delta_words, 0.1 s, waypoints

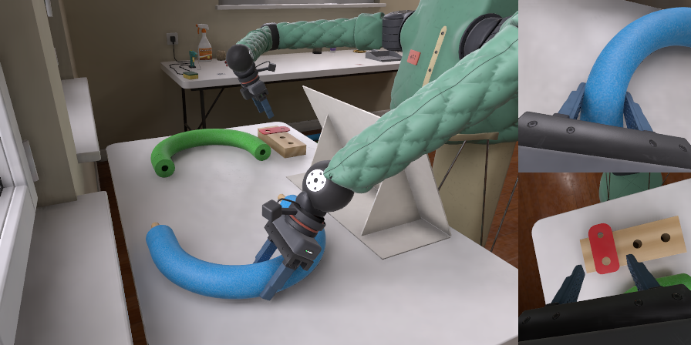R 23 386 1318, 41 90 16, 39 -1 -92, 68. L 6 472 545, -54 82 -19, -33 0 94, 56. Base. Camera 497, 0 43 90, 100 0 0

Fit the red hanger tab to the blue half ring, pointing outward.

R right 1 down 3 away 1 tipaway 0 L right 0 tipaway 0 close 8 B500500500
